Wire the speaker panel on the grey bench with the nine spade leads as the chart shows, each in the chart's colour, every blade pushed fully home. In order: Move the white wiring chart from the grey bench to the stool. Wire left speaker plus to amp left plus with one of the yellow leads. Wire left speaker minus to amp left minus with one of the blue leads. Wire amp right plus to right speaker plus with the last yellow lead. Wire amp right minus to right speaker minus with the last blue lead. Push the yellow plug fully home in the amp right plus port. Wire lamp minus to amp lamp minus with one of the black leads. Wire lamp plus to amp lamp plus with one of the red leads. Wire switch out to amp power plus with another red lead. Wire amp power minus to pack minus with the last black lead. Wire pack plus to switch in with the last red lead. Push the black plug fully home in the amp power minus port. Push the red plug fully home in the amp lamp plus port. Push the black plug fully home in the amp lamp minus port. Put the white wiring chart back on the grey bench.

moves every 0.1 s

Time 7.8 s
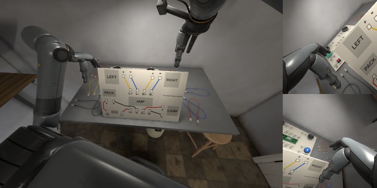C549 R536546340500600500535500594096t517487622i529606624m506607625r482607621e601523271 L435579354501600499465499406096t517513622i529394623m506393625r482393621e400600282 E520550

hold
R504500497 L499496500e495495500
R510500494 L498490500e488488500
R520501487 L496481501501500499500e482479501
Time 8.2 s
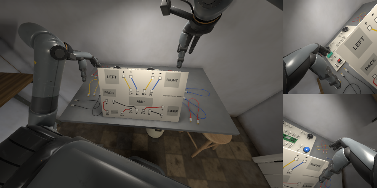C549 R539546338500600500535500594096t517487622i529606623m506607625r482607621e603523270 L435576354501600499465499406096t517513622i529394623m506393625r482393621e398598282 E520550

R531502480 L494473502502500498500e479473502
R541502474 L494468505504501497500e480472500
R548502470 L495468510508501494500e484476497
R552504467 L495472516512501490500e492491495
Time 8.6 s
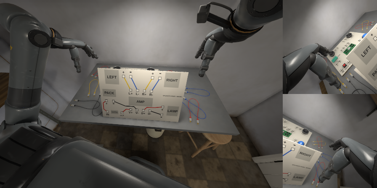C549 R557548326500600501535500594096t517487622i529606623m506607625r482607621e615526254 L432563358508599508465510407096t517513622i529394623m506393625r482393621e390586282 E520550

R553505466500500501500 L496479520515501487500
R552507468502500501500 L498485521516501487500
R552511469505500502500 L498488520515501488500
R549514470507499503500 L499491515511501491500
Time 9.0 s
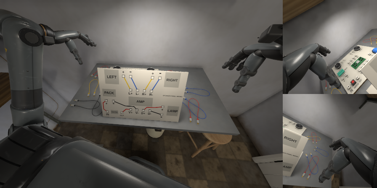C549 R577551314498600505535496594096t517487622i529606623m506607625r482607621e623527220 L432557366524593526467533412096t517513622i529394623m506393625r482393621e393592282 E520550

R544515472508499503500 L500494508507500494500
R540515475509499503500e460474419 L499497505505500496500
R539515478509500503500
R537514480510500504500
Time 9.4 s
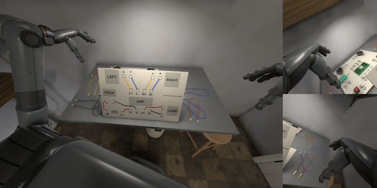C549 R597558302493598519533484593096t517487622i529606623m506607625r482607621e608518186 L432555369531589533469542415096t517513622i529394623m506393625r482393621e395595282 E520550

R530513484507500503500
R520508489505501502500
R510503496
R503501499
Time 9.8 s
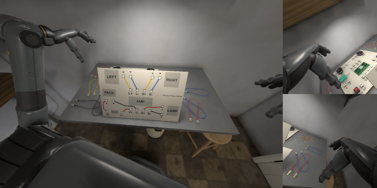C549 R604561299491596525534479592096t517487622i529606623m506607625r482607621e600518176 L432555369531589533469542415096t517513622i529394623m506393625r482393621e395595282 E520550

R499500501500500500500
hold
hold
R501496499e500496500 L501495500e500495499
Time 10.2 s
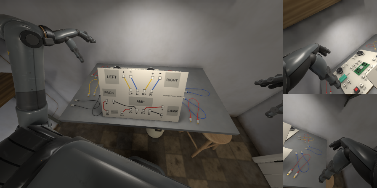C549 R603561299491596525534479592096t517487622i529606623m506607625r482607621e600518176 L432555369531589533469542415096t517513622i529394623m506393625r482393621e395595282 E520550

R500487500e500488500 L500487500e500487499
R500479500e500481500 L500479500e500480501
R500474500e500479500 L500474500e499476502
R500474500e500479500 L500474500e499476502
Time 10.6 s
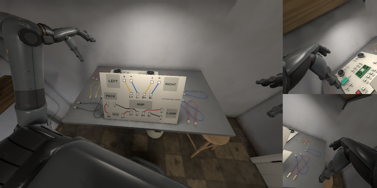C549 R604560299491596525534479592096t517487622i529606623m506607625r482607621e600519176 L433553370531589533469542415096t517513622i529394623m506393625r482393621e395595283 E520550

R500477500e500479500 L500477500e500478501
R500480500e500479500 L500480500e501480499
R500485500e500478500 L500485500e502483496
R500493500e500486500 L500492500e501491496
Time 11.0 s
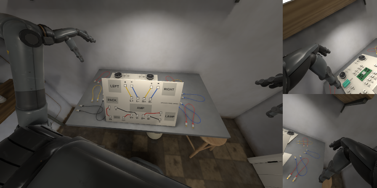C549 R604561299491596525534479592096t517487622i529606623m506607625r482607621e600519176 L432555369531589533469542415096t517513622i529394623m506393625r482393621e395595282 E520550

hold
R500500500
hold
hold
L500500499
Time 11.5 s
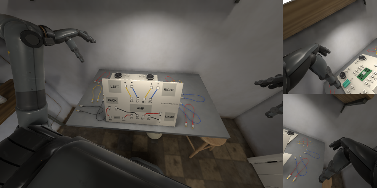C549 R604561299491596525534479592096t517487622i529606623m506607625r482607621e600518176 L432555370531589533469542415096t517513622i529394623m506393625r482393621e395594282 E520550

R499499500500500501500
R496498503501501504500
R491497507503502507500
R486495511504503511500e503497505
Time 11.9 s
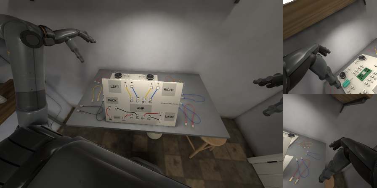C549 R601561300486595527537479591096t517487622i529606623m506607625r482607621e601518176 L433555369531589533469542415096t517513622i529394623m506393625r482393621e395595282 E520550

R481492514505505516500e504496507
R478490516506507521500e505497508
R475487519507508526500e507497510
R473484522508509531500e508497512
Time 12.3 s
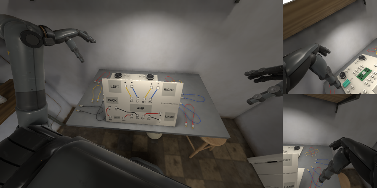C549 R591556308462584538551485585096t517487622i529606623m506607625r482607621e603516180 L433555369531589533469542415096t517513622i529394623m506393625r482393621e395594282 E520550

R472481523508511535500e509498513
R474478524506512539500e511500514
R476475525505514544500e512501516
R481474525504516549500e512503517
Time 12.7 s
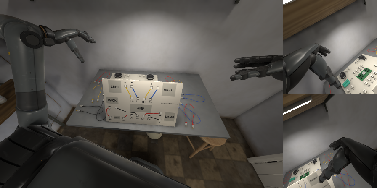C549 R579545319431548555567512573096t517487622i529606623m506607625r482607621e608516187 L433555369531589533469542415096t517513622i529394623m506393625r482393621e395595282 E520550

R488474525503517553500e512504517
R497476524501518557500
R506480523499519560500
R514486522498521562500
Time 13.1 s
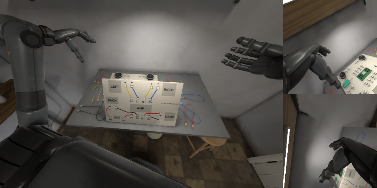C549 R576534329431494572556558559096t517487622i529606623m506607625r482607621e613519194 L433555369531589533469542415096t517513622i529394623m506393625r482393621e395594282 E520550

R522492520497522565500
R528495518496522566500
R531495516497521569500
R533500512497521571500e511520514
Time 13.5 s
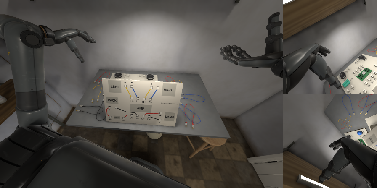C549 R591529339497453588486587546096t517487622i529606623m506607625r482607621e619526201 L433555369531589533469542415096t517513622i529394623m506393625r482393621e395594282 E520550

R533506507497522570500e510523512
R534516502496523572500e510527509
R528522498496522569500e508527508
R524529495496522567500e506526506
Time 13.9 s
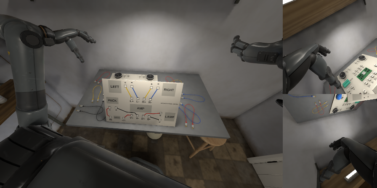C549 R605534340556482581434549556096t517487622i529606623m506607625r482607621e623537205 L433555369531589533469542415096t517513622i529394623m506393625r482393621e395595282 E520550

R518533492495522565500e505528504
R512534488494522561500e503525501
R506533485493522557500e502524499
R502530484493521552500
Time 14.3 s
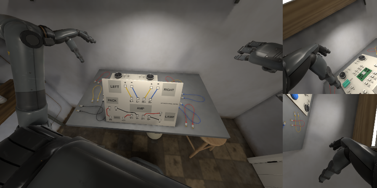C549 R613553334561557555443483580096t517487622i529606623m506607625r482607621e624548206 L433555369531589533469542415096t517513622i529394623m506393625r482393621e395595282 E520550

R499527484492520548500
R497524483492518544500
R495520484492517539500
R495516485492515533500
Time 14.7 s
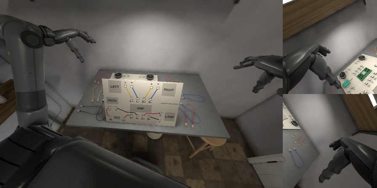C549 R610565326522591535486468594096t517487622i529606623m506607625r482607621e624558204 L433555369531589533469542415096t517513622i529394623m506393625r482393621e395595282 E520550

R495512487493513528500
R495509488494511523500e498508495
R496507491495509517500
R497505493496506512500
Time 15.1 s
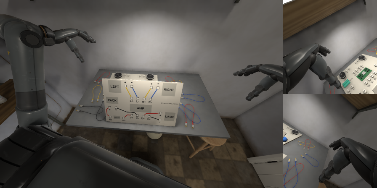C549 R607569321493597525513476596096t517487622i529606623m506607625r482607621e623562202 L433555369531589533469542415096t517513622i529394623m506393625r482393621e395594282 E520550

R498502496498503508500
R500501498499502503500
hold
R500500500
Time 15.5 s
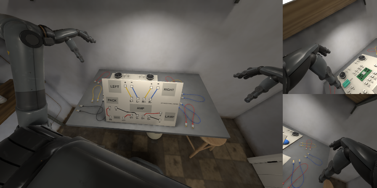C549 R606570320487596524518479596096t517487622i529606623m506607625r482607621e623563202 L433555369531589533469542415096t517513622i529394623m506393625r482393621e395594282 E520550

hold
Rt500501500i500499500m500499500r500499500
R493499501499499500500t500506502i499494501m500493500r501493500
R482497502497499500500t500511502i499489501m500488500r501488500
R466495504494499499500t500514501i499486501m500488500r501488500
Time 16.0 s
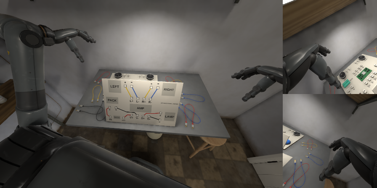C549 R603570320487597521517481597090t517493624i528599625m506600625r483600621e623561203 L433554369531589533469542415096t517513622i529394623m506393625r482393621e395594282 E520550

R451494506492498498500t500512500i499488500m500488500r501488500
R444493506491498498500t500509499i499489500m500488500r501488500e506485542
R441492506490498498500t500510500i499489500m500488500r501488500e504502556
R440492507490498498500t500504500i500499500m500499500r501494500e499505566
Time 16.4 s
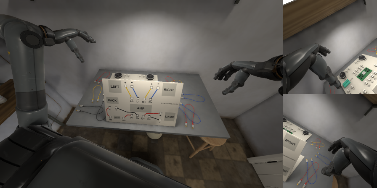C549 R584568322488599510515492599064t517506623i527585625m506586625r484586621e626554221 L433555369531589533469542415096t517513622i529394623m506393625r482393621e395595282 E520550

R441492507491498498500t500516499i500494499m500498499r500496500
R439491506491497498500t500502500i500497500m500496500r500497500
R439492506491497498500t500503500i500496500m500495500e479486566
R440493506491498498500t500499500m500499500e474483561
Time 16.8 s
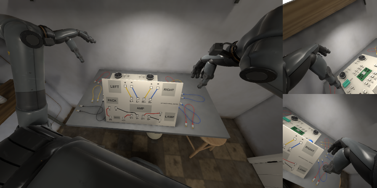C549 R554564325492599493511508599049t517515624i526579625m506581624r485579621e620551250 L433554369530589533469542415096t517513622i529394623m506393625r482393621e395594282 E520550

R441495506491498498500t501515498i499492499m500498499
R441501507492498499500t499500500i500499500m500500501e465485551 Le501500499
R441507507493498499500t499497500m500498500e465481542
R441510506494498499500e463477536
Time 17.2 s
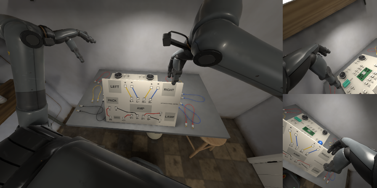C549 R529565327495598480509521597043t517518623i526577625m506580625r485579621e605544273 L433555369531589533469542415096t517513622i529394623m506393625r482393621e395595282 E520550

R442512506494499499500t500497500i500502500m500499500e460482533
R444512507494499500500
R446512509495498500500
R459512514496499500500
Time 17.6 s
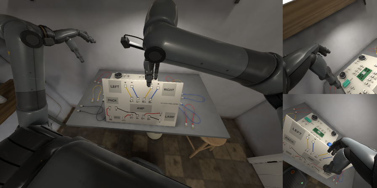C549 R505570331498595470508530595047t517516623i526578625m506579625r485579621e586539287 L433555369531589533469542415096t517513622i529394623m506393625r482393621e395595282 E520550

R474511520
R489511525499500501500
R499511529
R503511528
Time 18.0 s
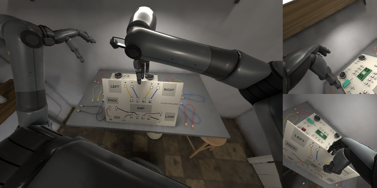C549 R498575341498594467508533594047t517516623i526578625m506579625r485579621e576540291 L433555369531589533469542415096t517513622i529394623m506393625r482393621e395595282 E520550

R503512524
R502515513
R500518501
R500519494
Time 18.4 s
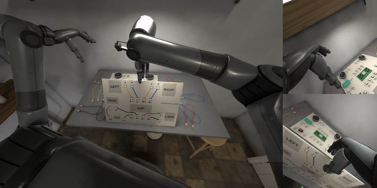C549 R498580347498594467508533594047t517516623i526578625m506579625r485579621e575543292 L433555369531589533469542415096t517513622i529394623m506393625r482393621e395595282 E520550

R501519492
R501515493
R500511495
R499506497e503501500
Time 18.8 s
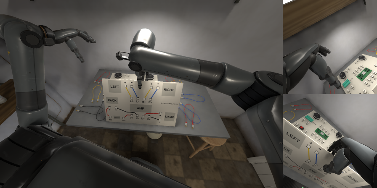C549 R498588344498595468507532594047t517516623i526578625m506579625r485579621e577547291 L433555369531589533469542415096t517513622i529394623m506393625r482393621e395595282 E520550

Re502498500
R500500499
hold
hold
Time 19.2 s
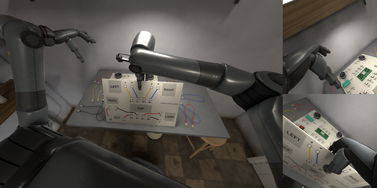C549 R498589343498595468507532594047t517516623i526578625m506579625r485579621e577546291 L433555369531589533469542415096t517513622i529394623m506393625r482393621e395595282 E520550

Rt500501500i500499500m500499500r500499500
Rt500505500i500495500m500495500r500495500
hold
Rt500504500i500495500m500495500r500495500
Rt500503500i500495500m500495500r500495500
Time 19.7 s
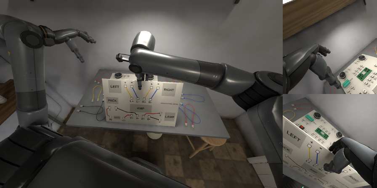C549 R498589343498595468508532594037t517520623i526574625m506574625r485574621e577546291 L433555369531589533469542415096t517513622i529394623m506393625r482393621e395595282 E520550

Rt500503500i500495500m500495500r500495500
Rt500503500i500495500m500495500r500495500
Rt500503500i500495500m500495500r500495500
Rt500504500i500495500m500495500r500494500
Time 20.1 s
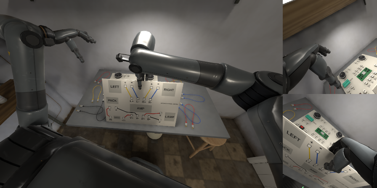C549 R498589343498595468508532594028t517523623i525567625m506567625r486568621e577546291 L433555369531589533469542415096t517513622i529394623m506393625r482393621e395595282 E520550

Rt500504500i500495500m500495500r500494500
Rt500504500i500495500m500495500r501494500
Rt500504500i500495500m500495500r501494500
Rt500504500i500495500m500495500r501494500
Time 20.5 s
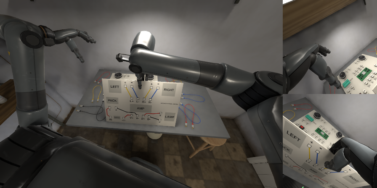C549 R498589343498595468508532594017t517528623i525561625m506561625r486561621e577546291 L433555369531589533469542415096t517513622i529394623m506393625r482393621e395595282 E520550

Rt500504500i500495500m500495500r500500499
Rt500504500i499495500m500495500
Rt500504500i499494500m500494500
Rt500505500i500500499m500500499
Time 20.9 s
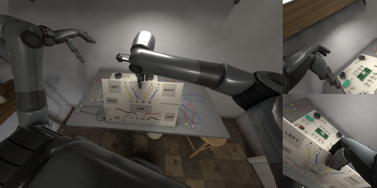C549 R498589343498595468508532594007t517532623i524556625m506555625r486560621e577546291 L433555369531589533469542415096t517513622i529394623m506393625r482393621e395595282 E520550

Rt500505500i500501499
Rt500505500i500502500m500502500
Rt500505500
Rt500505500r500501500
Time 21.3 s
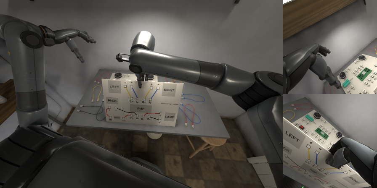C549 R498589343498595468508532594003t517538624i524557625m506557625r486561621e577546291 L433555369531589533469542415096t517513622i529394623m506393625r482393621e395595282 E520550

Rt500501499i500498499
Rt501513495i499491497m500495498r500499500
Rt504527486i499482492m500490495r500497499
R500499499t506536478i498477488m500487493r500495499
R500498498t506535479
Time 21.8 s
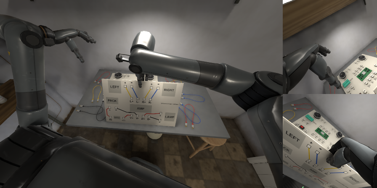C549 R498589343498595468508532594000t517543622i524556624m506556625r486559620e577546291 L433555369531589533469542415096t517513622i529394623m506393625r482393621e395595282 E520550

R500496496t506534480i498477488r500497499
R500494494r500497499
R500492492
R500491491
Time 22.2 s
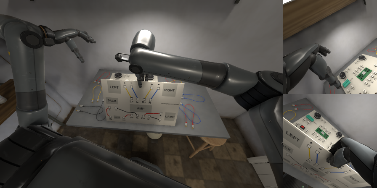C549 R498587341498595468508532594000t516543622i524556624m506556624r486557620e578546291 L433555369531589533469542415096t517513622i529394623m506393625r482393621e395595282 E520550

R500489490
R500488490500500500500
R499486490
R500485490
